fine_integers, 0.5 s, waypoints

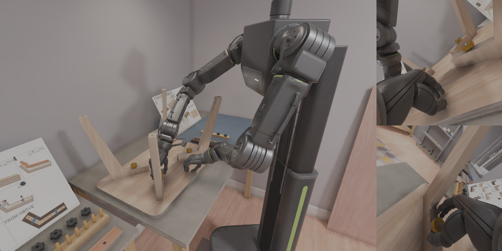R 468 5 68, -1 0 -100, 57 82 0, 40, tips 13 13 104, 20 66 105, 5 66 105, -8 34 55, -18 33 49. L 335 -78 32, 33 -10 -94, -90 28 -35, 9, tips 13 -30 103, 17 -52 106, 3 -52 105, -11 -52 102, -23 -54 92. Base. Camera 394 726 605, -6 -92 -39, -100 7 -1
46838,503,6821,-9332,-29935,-18,4039,1252,1283,10398,2016,6572,10503,528,6593,10488,-847,3402,5487,-1850,3334,4893,33496,-7757,3181,-17241,23377,-4198,943,1254,-2996,10265,1744,-5228,10551,305,-5170,10512,-1080,-5241,10247,-2276,-5396,9195,0,0,0

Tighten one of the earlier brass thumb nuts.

47209,126,6877,-295,-31417,127,4020,1253,1255,10385,2012,6626,10489,529,6624,10498,-849,3407,5519,-1806,3346,4777,33486,-7527,2267,-17281,23371,-4134,3777,1339,-164,10510,1742,-5192,10579,307,-5190,10589,-1081,-5236,10249,-2284,-5390,9197,-6,42,6
